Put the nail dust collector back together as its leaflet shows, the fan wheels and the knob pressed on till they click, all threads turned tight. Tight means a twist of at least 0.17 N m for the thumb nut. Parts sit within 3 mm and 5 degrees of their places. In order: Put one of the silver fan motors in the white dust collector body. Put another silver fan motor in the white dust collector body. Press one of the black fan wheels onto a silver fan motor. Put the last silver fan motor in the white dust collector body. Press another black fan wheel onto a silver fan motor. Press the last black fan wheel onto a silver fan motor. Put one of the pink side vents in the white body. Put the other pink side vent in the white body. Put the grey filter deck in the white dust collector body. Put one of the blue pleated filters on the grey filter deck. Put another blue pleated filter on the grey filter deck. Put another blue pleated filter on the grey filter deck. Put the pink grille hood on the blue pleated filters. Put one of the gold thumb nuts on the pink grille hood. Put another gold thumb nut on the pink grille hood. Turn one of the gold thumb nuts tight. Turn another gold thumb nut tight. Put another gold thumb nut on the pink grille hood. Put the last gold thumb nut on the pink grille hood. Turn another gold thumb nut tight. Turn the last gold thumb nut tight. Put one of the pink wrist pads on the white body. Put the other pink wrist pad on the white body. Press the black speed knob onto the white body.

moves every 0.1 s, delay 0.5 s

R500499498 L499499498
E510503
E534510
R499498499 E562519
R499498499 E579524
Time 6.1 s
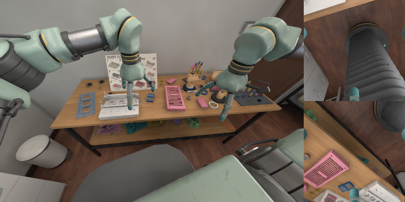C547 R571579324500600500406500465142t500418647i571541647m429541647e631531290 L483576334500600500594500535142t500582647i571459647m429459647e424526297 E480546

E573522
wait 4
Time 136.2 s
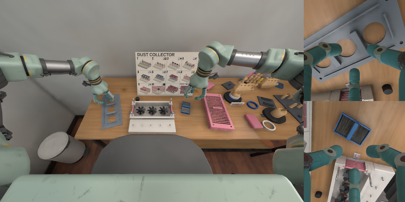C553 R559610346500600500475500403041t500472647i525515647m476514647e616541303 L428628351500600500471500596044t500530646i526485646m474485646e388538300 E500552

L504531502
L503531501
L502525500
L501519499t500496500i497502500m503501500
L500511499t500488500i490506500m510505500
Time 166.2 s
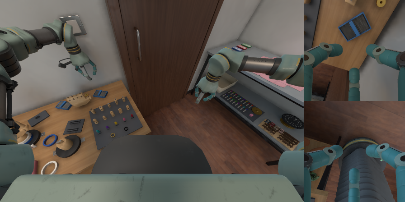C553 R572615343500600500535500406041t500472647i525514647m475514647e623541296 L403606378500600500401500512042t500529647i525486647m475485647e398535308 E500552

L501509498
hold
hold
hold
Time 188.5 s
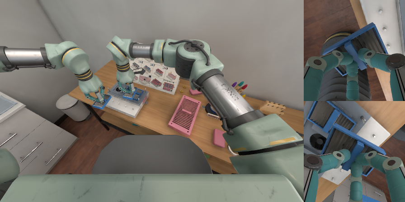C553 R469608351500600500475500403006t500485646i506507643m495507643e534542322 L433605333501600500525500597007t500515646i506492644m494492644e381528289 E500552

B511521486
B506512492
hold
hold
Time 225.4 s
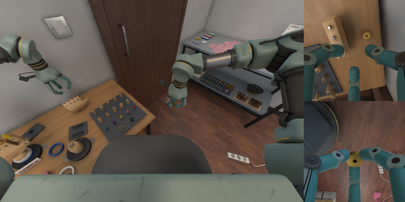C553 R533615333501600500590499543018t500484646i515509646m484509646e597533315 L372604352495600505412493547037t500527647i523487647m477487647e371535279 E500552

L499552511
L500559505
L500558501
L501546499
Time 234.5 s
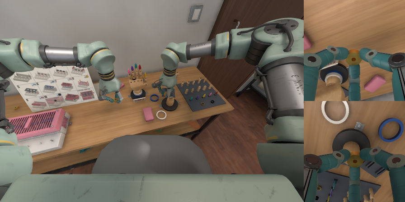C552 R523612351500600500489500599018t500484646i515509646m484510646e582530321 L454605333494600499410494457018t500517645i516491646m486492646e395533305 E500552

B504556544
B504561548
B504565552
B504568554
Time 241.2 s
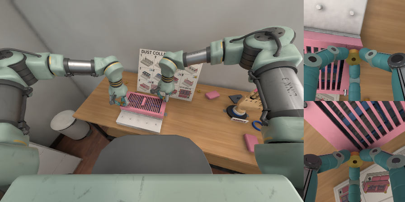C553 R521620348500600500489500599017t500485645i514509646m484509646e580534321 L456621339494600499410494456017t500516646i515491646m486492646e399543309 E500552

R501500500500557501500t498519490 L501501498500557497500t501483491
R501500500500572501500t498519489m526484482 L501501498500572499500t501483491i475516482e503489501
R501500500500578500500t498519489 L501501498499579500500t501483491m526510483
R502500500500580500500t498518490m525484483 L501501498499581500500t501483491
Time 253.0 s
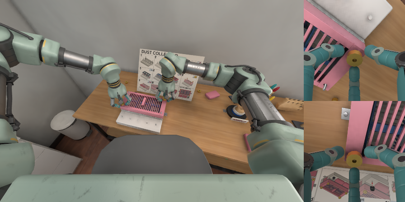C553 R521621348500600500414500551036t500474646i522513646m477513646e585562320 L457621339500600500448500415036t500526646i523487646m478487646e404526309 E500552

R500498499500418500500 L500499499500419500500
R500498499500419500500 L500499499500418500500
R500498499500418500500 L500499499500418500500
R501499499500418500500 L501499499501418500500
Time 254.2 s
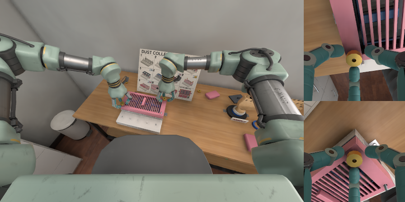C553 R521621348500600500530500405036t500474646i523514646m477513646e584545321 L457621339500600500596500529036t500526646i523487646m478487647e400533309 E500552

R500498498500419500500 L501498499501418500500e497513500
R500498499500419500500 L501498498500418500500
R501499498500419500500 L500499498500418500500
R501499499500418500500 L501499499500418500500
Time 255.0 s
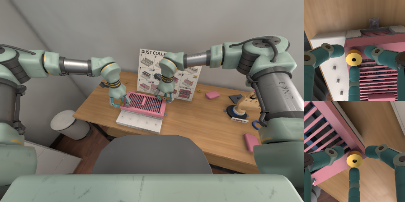C553 R521621348500600500592500538036t500474646i523514646m477513646e581538321 L457621339500600500463500593036t500526646i523487646m478487647e397541308 E500552

R501498499500422500500t500503500i497498500m503499500 L500498499501421500500t500497500i497502500m503502500
R501499499500439500500t500507500i494496500m506497500 L500499499501438500500t500491500i496502500m504502500
R501499499500459500500t500505498i493495497m507496497 L501499499501459500500t500491501i496502500m504502500
R500499499500478500500t500501500i498499500m501499500 L501499499500479500500t500496500i496502500m504503500
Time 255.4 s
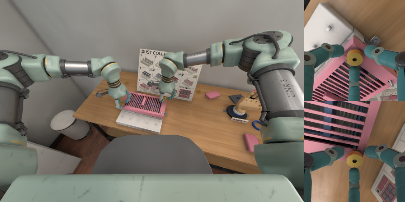C553 R521621348500600500534500594036t500474646i523514646m477513646e580535321 L457621339500600500406500535036t500526646i523487646m478487647e396546308 E500552

Rt500503501i497498501m502499501 Li496502500m504503500
Rt500501502i499499502m497502502 Lt500501500i496502500m504502500
Rt500503501i497498501 L501498499500499500500t500493497i493504496m507504496
Rt500504498i493497497m506496497 Lt500485494i485508491m515509491
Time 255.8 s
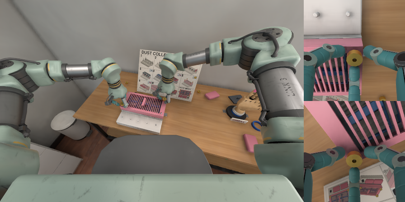C553 R521622348500600500460500592028t500478646i519511646m481511646e579534321 L457622339500600500408500461028t500520646i520489647m481489647e395551307 E500552

Rt500513493i483491489m518489490 Lt500482491i482511488m519511487
Rt500515492i480489487m521488488 Lt500483492i483510490m518511489
Rt500512494i485491491m515491492 Li484511490
R502497499t500514493i483489489m517490491
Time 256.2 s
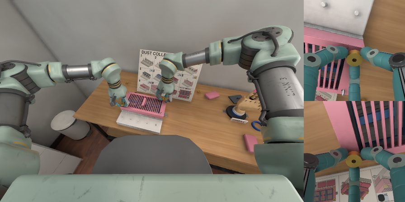C553 R521622348500600500448500586024t500480647i516509647m481511647e579534321 L457622339500600500413500450022t500519647i516490647m484491647e395552307 E500552

Rm516490491 L501496498
hold
hold
Rt500515492i482488488m517489489 Lt500483491i483512489m518513488
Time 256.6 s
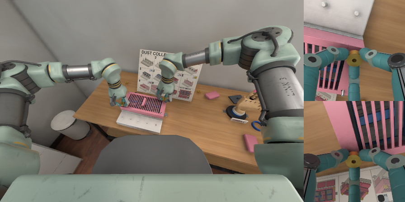C553 R521622348500600500448500586018t500483646i514508645m485509645e579534321 L457622339500600500413500450018t500516646i515491645m485491646e395552307 E500552

Rt500517491i479487486m520487488 Lt500481490i480513487m521515486
Rt500520489i477485483m522486485 Lt500479488i478515484m523516483
Rt500521488i476484482m523485484 Lt500478487i476516483m524517482
R502497498500513500500 L502497499500512500500
R502497498500535500500 L502496499500534500500i477516483
R502497498500557500500 L502496499500556500500
R502497498500572500500 L501496499500571500500e505483503
R501497498500578500500 L501496499500578500500e504481502
R501497498500581500500 L501496499500581500500e506482503
R501497498500582500500m521483484 L501496499500581500500e507482503
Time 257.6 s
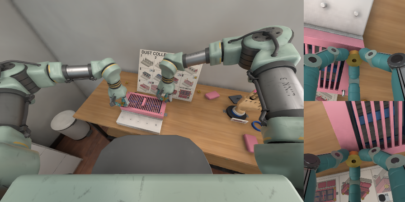C553 R521622348500600500456500590017t500483645i514507645m486510645e580534321 L457623339500600500409500458017t500516646i514490645m485492645e396551307 E500552

R501497498501582500500 L501496499500582500500
R501497498501582500500 L501496499500582500500
R501497498501582500500 L502496499500582500500i478517484
R501497498500582501500 L502496499500582500500
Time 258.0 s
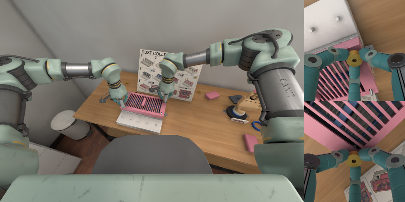C553 R521622348500600500529500596017t500483645i514507645m486510645e581535321 L457622339500600500405500530017t500516646i514490645m485492645e396546307 E500552

R500497498500582501500 L501496499500581500500
R500497498500582501500 L501496498500582500500
R500497498500582500500 L501496498500582500500
R500497499500582500500 L501496498500582500500e508485502
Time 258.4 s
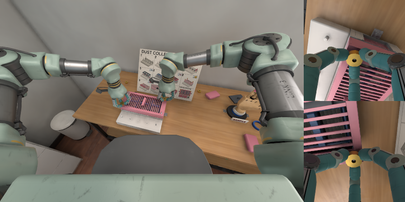C553 R521622348500600500590500543017t500483645i514507645m486509645e582538321 L457622339500600500458500591017t500516646i514490645m485492645e398541308 E500552

R500497499500582500500 L501496499500582500500
R500497499500582500500 L501496499500582500500i478518483
R500497499500581500500t501520489m521482484 L501496499500582500500
R500497499500581500500 L501496499500581500500
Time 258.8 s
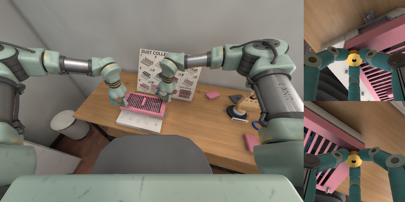C553 R521622348500600500592500462017t500483645i514507645m486509645e583541321 L457622339500600500539500592017t500516646i514491645m486491645e399537308 E500552

R500497499500582500500 L501496499500581500500
R501497499501582500500 L501496499500581500500
R501497500500582500500 L501496499500582500500
R501497500500582500500 L501496499500582500500
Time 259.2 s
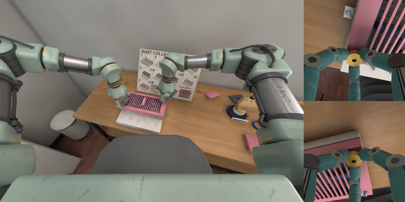C553 R521621348500600500534500406017t500483645i514507645m486509645e584545321 L457621339500600500595500533017t500516646i514491645m486491645e400533308 E500552

R501497500500582500500 L501496498500582500500
R501497500500582500500t501521488i477484483 L501496499500582500500e509489502
R501497500500582500500 L501496498500582501500
R502497499500582500500 L501496499500582501500t500477487i479518484
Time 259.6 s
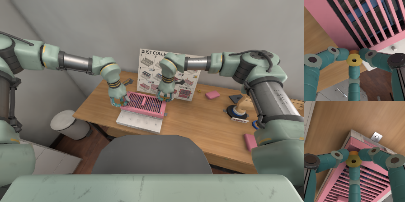C553 R521621348500600500454500411017t500483645i514507645m486509645e585550321 L457621339500600500588500453017t500516646i514491645m485491645e402530309 E500552

R502497499500582500500 L501496498500582501500
R502497499500571500500t500511495i487491493m511490493 L501496499500571500500t500488494i489510493m513509492
R502497499500552500500t500499500i499500500m501500500 L501496498500551500500t500500499i499500500m501500500
R502497499500531500500t500499500i501501500m499501500 L501496498500531500500t500501500i501499500m499499500
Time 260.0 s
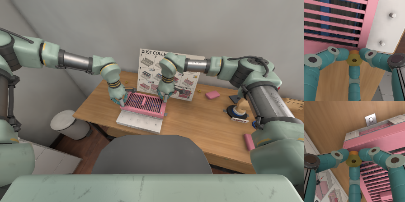C553 R521622348500600500403500475017t500483645i514507645m486509645e586555320 L457621339500600500524500403017t500516646i514491645m485491645e404527309 E500552

Rt500498500i502501500m498501500 Lt500502500i502499500m498499500
Rt500497499i502502499m497500499 Lt500503499i503499499m497498499
Rt500494500i505503499m495501500 Lt500506500i506497500m495497500
Ri506504500m494502501 Lt500506500m494497500
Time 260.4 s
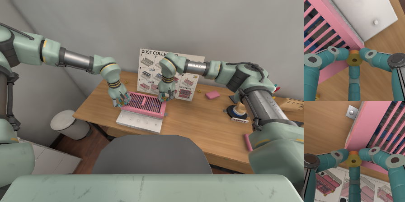C553 R521621348500600500412500548019t500482646i515508646m486510645e586561320 L457621339500600500451500413019t500518646i515491646m485491646e405525309 E500552

Rt500496501i504503500 Li505498501m496498501
Ri502502501
hold
hold
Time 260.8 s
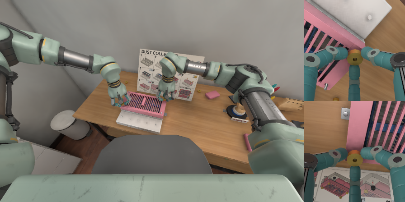C553 R521621349500600500419500559027t500478645i519510646m482511645e586561320 L457621339500600500440500420027t500522646i518489645m481489646e405525309 E500552

R500499498 L500500499
hold
L500500499
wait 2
R500499499500477500500 L500499498500477500500
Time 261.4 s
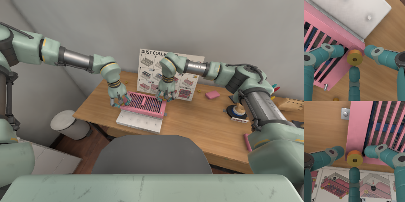C553 R521621349500600500419500559036t500474646i523513647m478513646e586562320 L457621339500600500440500420036t500526646i522487646m477487647e405525309 E500552

R500499499500454500500 L500499498500454500500
R500498499501433500500 L500499498501433500500e492514500
R500498499501424500500 L500499499501423500500
R500498499501420500500 L500498499501420500500
R500499499500419500500 L500498499500419500500
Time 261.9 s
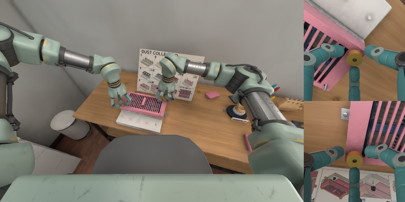C553 R521621348500600500418500557036t500474646i523513647m478513646e586561320 L457621339500600500442500419036t500526646i522487646m477487647e405525309 E500552

R500499499500418500500 L500498499500418500500
R501498499500418500500 L500499499500418500500
R501498499500418500500 L500499499500418500500
R501498499501419500500 L501499499501418500500
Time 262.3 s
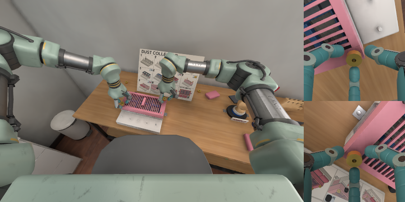C553 R521621348500600500401500490036t500474646i523513647m478513646e586556321 L457621339500600500509500400036t500526646i522487646m477487647e403529309 E500552

R500499498501419500500 L501499499501418500500
R500499498501419500500 L501498499501418500500
R500499498500418500500 L500499499500419500500
R501498499500418499500 L500499498500419500500
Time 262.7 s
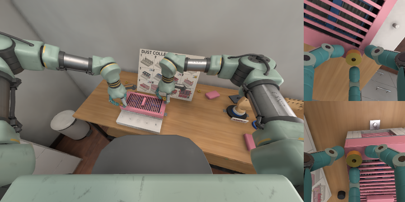C553 R521621349500600500441500419036t500474646i523513647m478513646e585551321 L457621339500600500580500440036t500526646i522487646m477487647e401532309 E500552

R501498499500418499500 L500499499500419500500
R501498500500419500500 L500499499501418500500
R500499499500419500500 L500498499501418500500
R500499499500419500500 L501498499501418500500
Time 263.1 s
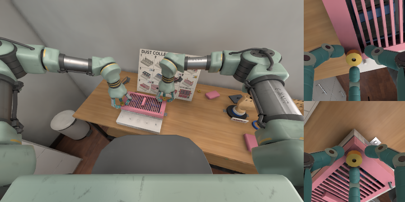C553 R521621348500600500520500402036t500474646i523513647m478513646e584546321 L457621339500600500598500518036t500526646i522487646m477487647e399536308 E500552

R500499499500418500500 L501498499500418500500
R501499499500418500500 L501499498500418500500
R501498499500418500500 L500499499500418500500
R501499499500418500500 L500499499500419500500
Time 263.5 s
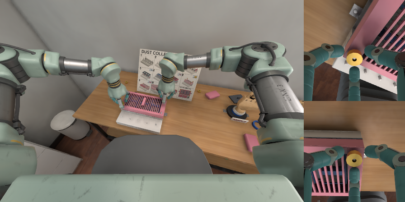C553 R521621348500600500586500448036t500474646i523513647m478513646e583541321 L457621339500600500553500585036t500526646i523487646m477487647e397540308 E500552

R501498499500418500500 L500499499500419500500e498516499
R500499499500418500500 L501499499500419500500
R500499498500419500500 L501499499500418500500
R500499499500419500500 L501499499500418500500
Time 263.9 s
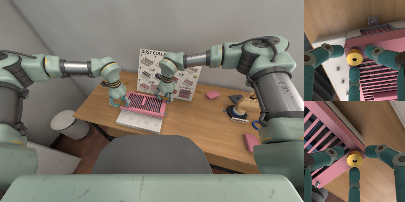C553 R521621348500600500596500529036t500474646i523513647m478513646e582538321 L457621339500600500472500596036t500526646i523487646m477487647e396545308 E500552

R501498499500419500500 L500499499501418500500
R501498499500422500500t500504500i496498500m503498500 L500499499501422500500t500497500i497502500m504502500
R501498499500438500500t500509500i495498500m508495500 L501498498501439500500t500491500i492505500
R500499498500458500500t500504500i495497500m504498500 L501498498500459500500t500496500i496502500m504502500
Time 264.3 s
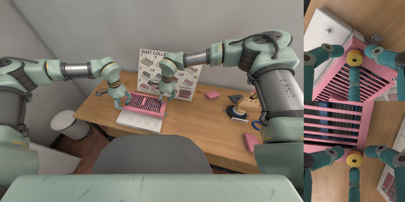C553 R521622348500600500543500590036t500474646i523513647m478513646e580535321 L457621339500600500411500545036t500526646i523487646m477487647e395550307 E500552

Rt500505500i495497500m504498500 L501498498500478500500t500496500i496502500m504503500
R501499499t500503500i495497500m503498500 Lt500497500i497502500m504503500
Rt500506498i493496497m507496497 Lt500499500i499501499m501501499
Rt500512494i486492491m516491491 Lt500494497i491505495m509505495
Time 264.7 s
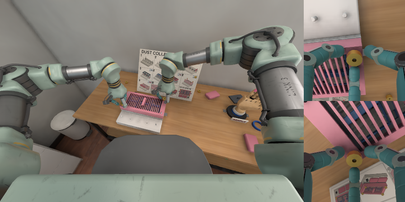C553 R521621348500600500466500594029t500478646i520512647m480511646e579533321 L457622339500600500406500467030t500522646i520488647m480488647e395556307 E500552

Rt500515492i482489488m519489488 Lt500489494i486508491m515509491
Ri483490489 L501499499t500485492i482511489m520511488
Ri482491489 Lt500486493m519511489
Rt500515492i481491488m520488488 L501498499
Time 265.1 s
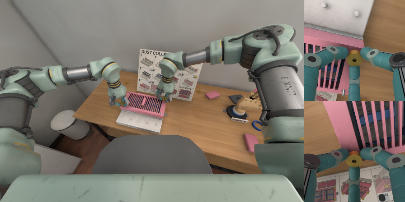C553 R521621348500600500449500586021t500482647i516509647m484509647e579533321 L457621339500600500414500450022t500519647i516491646m483490647e395557306 E500552

R501498499500512500500 L501498499500513500500m518510490
R501498499500534500500t500516491i479490487m521487486 L501498499500535500500e503488503
R501498499500557500500t500518490i477489485m524486484 L501498499500557500500
R501498499500572500500 L501498499500571500500
R501497499500578500500m523485484 L501498499500578500500
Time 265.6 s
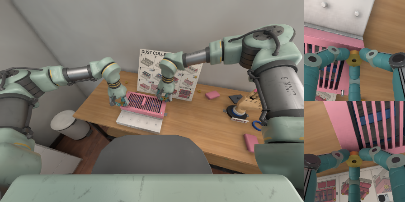C553 R521622348500600500449500586018t500483646i515508645m485509646e579533321 L457622339500600500414500450018t500517645i514492645m484492645e395557306 E500552

R501497499500580500500 L501498499500580500500
R501497499501581500500 L501498498500581500500t500485493i482511490m520509489
R501497499501582500500t500520489i474489483m525484482 L501498498500581500500t500483491i479512487m522510486
R501497498501582500500 L501498498500582501500t500481489i477514484m525512484
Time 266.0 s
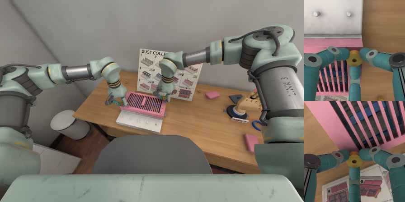C553 R521621348500600500489500599017t500484645i515507645m486509645e580534321 L457621339500600500400500491018t500517645i514492645m484492645e395553307 E500552

R501497498501582501500 L501498498500582501500t500483491i480512487m522510487
R501497498500582501500 L501498498500582500500t500481490i477514485m525511485
R501497498500582501500 L501498498500582500500t500480489i476515483m526512483e507481503
R501497498500582500500 L501498498500582500500
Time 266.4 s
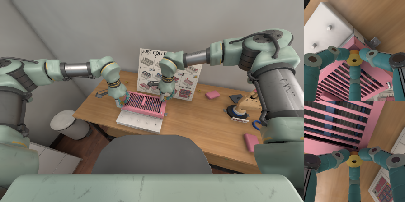C553 R521621348500600500565500576017t500484645i515507645m485509645e581536321 L457621339500600500425500566018t500517645i514492645m484492645e395548307 E500552

R501497498500582500500 L501497498500582500500
R501497498500582500500 L501497498500582500500
R500497498500582500500 L501498498500581500500
R500497498500581500500 L500497498500581500500
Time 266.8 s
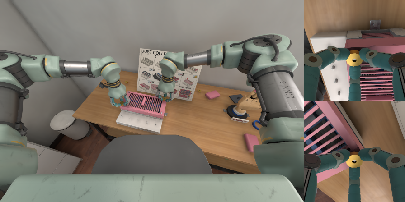C553 R521621348500600500600500503017t500484645i515508645m485509645e582539321 L457621339500600500499500600017t500517645i514492645m485492645e397543307 E500552

R500497498500581500500 L501497498500581500500
R500497498500581500500i474489483m525483481 L500497498500582500500
R500497498500582500500 L500498498500582500500
R500497498500582500500 L500497498500582500500
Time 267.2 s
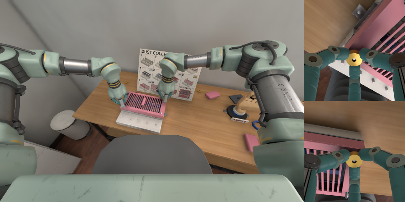C553 R521622348500600500569500428017t500484645i515508645m485509645e584543321 L457621339500600500573500568017t500517645i515492645m485492645e398538308 E500552

R500497498500582500500 L500497498500582500500
R500497498500582500500 L501497498500582500500
R500497498500582500500 L500497498500582500500
R500497499500582500500 L501497499500582500500
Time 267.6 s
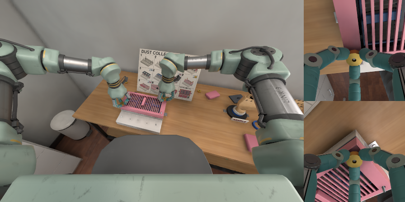C553 R521622348500600500494500400017t500484645i515508645m485509645e584547321 L457621339500600500600500492017t500517645i515492645m485492645e399535308 E500552

R500497499500582500500 L500497499500582500500t500483490i477513485m522510486
R500497499500582500500 L501497499500581500500t500482490i476514484m524511485e510489503
R500497499500582500500 L501497499500582500500t500481489i475515483m525512484
R500497499500571500500t500511495i486495493m514491492 L501497499500571501500t500490495i487508493m514507493
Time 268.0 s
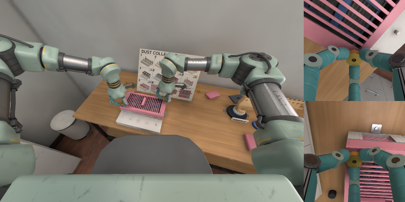C553 R521622348500600500422500438017t500484645i515508645m485508645e585552320 L457621339500600500561500421017t500516645i515492645m485492645e401532308 E500552

R500497499500551500500t500501500i499500500m501500500 L501497499500552500500t500501500i500501500m501500500
R500497499501530500500t500499500i501501500m499501500 L501497499500531500500t500502500i501499500m499499500
Rt500498500i502501500m498501500 L500498498t500502500i502499500m499498500
R500498499500506500500t500497499i502502499m497501499 Lt500503499i503499499m498498499
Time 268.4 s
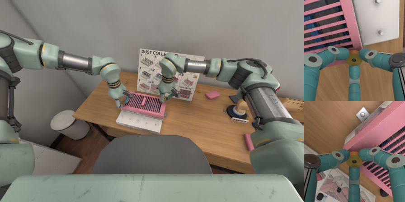C553 R521622348500600500401500516017t500484645i515508645m485508645e586557320 L457622339500600500483500402018t500516645i514492645m485492645e402529309 E500552

Rt500494500i504503500m495502500 Lt500505500i505497500m497497499
Rt500494500i505503500 Lt500505501i505497501m495497500
Ri504503501m496502501 Lt500504501i505497501m496497501
hold
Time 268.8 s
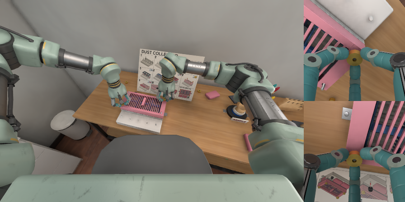C553 R521621348500600500418500557022t500481646i517509646m483510646e586561320 L457621339500600500441500419023t500519645i516490646m482491646e403527309 E500552

R501499498500487500500t500499501 L500499499500487500500t500502501
R501499498500465500500 L501499499501465500500
R501499499501443500500 L501499499501443500500
R500499499501429500500 L500499499500429500500
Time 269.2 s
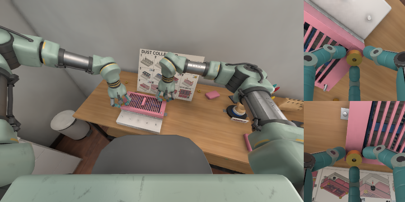C553 R521621349500600500419500559033t500475646i522512646m479512646e586561320 L457621339500600500440500420033t500525646i521488646m478488646e403527309 E500552

R500498499500422500500 L500498499500422500500
R500498499500420500500i501500500 L500498499500420500500
R500498499500419500500 L500499499500419500500
R501499499500419500500 L501499499500418500500
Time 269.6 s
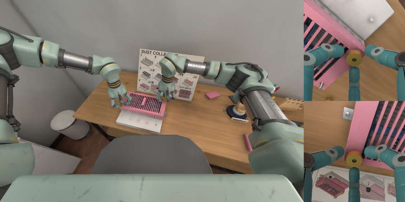C553 R521621348500600500407500537035t500474647i522513647m478513646e586559320 L457621339500600500461500408037t500527647i523487646m477487646e403528309 E500552

R501499499500419500500 L500499499500418500500
R501499499500418500500 L500498499500418500500e498510501
R500499499500418500500 L500498499500418500500
R500498499500418500500 L500498499501418500500
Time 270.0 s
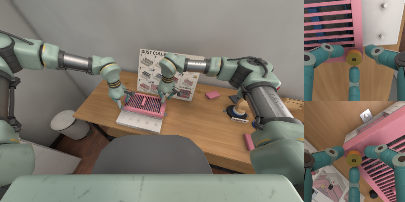C553 R521621348500600500409500460036t500474647i523513647m478513646e585553321 L457621339500600500539500408037t500527647i523487646m477487646e401531309 E500552

R500498499501419500500 L501499498501419500500
R501498499501419500500 L501499498501419500500
R501499498500419500500 L501499499500419500500
R501499499500418500500 L500499499500418500500
